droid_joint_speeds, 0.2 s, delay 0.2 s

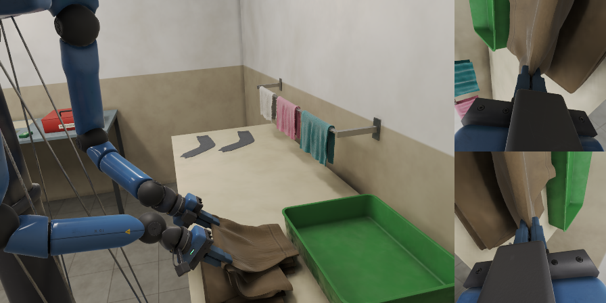R joints -28 -15 91 -24 -28 -60, 465 -63 116, 76 18 -63, 61 15 78, 9. L joints -40 -18 94 -52 -53 -13, 422 112 117, 76 18 -62, -61 -14 -78, 8. Torso joints 842. Base. Camera 534 -778 702, -6 93 -36, 100 3 -7

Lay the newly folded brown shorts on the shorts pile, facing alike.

[-0.08, -0.07, -0.29, -1.23, 0.39, 1.27, 0.94, -0.30, 0.02, -0.34, -0.45, -0.09, 0.67, 0.95, 0.000, 0.000, 0.000, 0.00]
